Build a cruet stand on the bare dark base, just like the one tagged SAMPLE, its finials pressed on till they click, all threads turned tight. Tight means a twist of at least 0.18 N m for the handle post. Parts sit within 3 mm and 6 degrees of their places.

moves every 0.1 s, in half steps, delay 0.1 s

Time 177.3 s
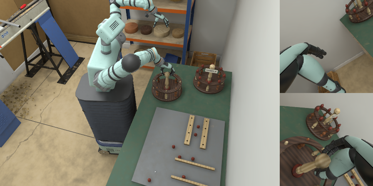C549 R526745499499600499600501507038t512514604i520564605m505565605e475667436 L522719605500600500401500510081t513510603i518411604m503410605e436686645

R497498499502394499500
R498498496501394502500
R500498496503394501500t500503500i500496500m500497500
R501498497503392501500t500505500i500495500m500495500
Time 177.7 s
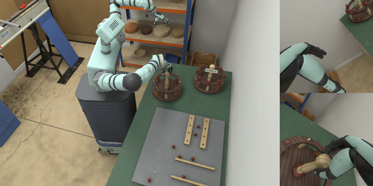C549 R525745499500600497564502577038t512514604i520564605m505565605e476682419 L522719606500600500401500510081t513510603i518411604m503410605e436686646

R499498498503400501500i500495500
R496496502504438500500t500504500i500495500m500495500
R496498502t500499500i500499500m500499500
R496500500t501517496i499491498m500493498
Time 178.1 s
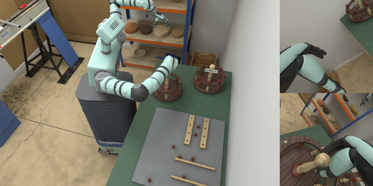C549 R526745499501600500502500600030t513517604i520560606m505560605e483697417 L523719606500600500401500510081t513510603i518411604m503410605e436686645

R496502500498508501500t503533487i498484495m499486494
R497502499498542501500t505542480i497479493m499481492
R497500499500574500500t506540481i497480493e470450495
R497500499502586499500t507540480i497478492m500481492
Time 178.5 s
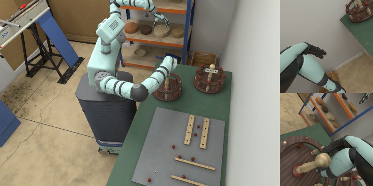C549 R526745499500600499523501597026t511520604i520559605m504558604e480691416 L522719605500600500401500510081t513510603i518411604m503410605e436686645

R498500501502590499500t507538482i497479493m500482493
R498500501500590500500t507534486i497482494m500485494
R498498501502582499500t507528490i497486496m500488496e486432549
R498498501501548497500t507522493i498489497m500490497
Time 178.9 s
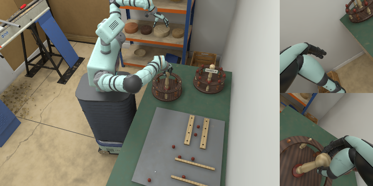C549 R526745499500600499578501563026t509520604i521558605m504558605e475676423 L522719606500600500401500510081t513510603i518411604m503410605e436686646

Rt507519495i498491498m500492498
R499498498500504500500t507516496i498492498m500493498
Rt508514497i498493498m500494498
Rt507513497i498494498m500495498
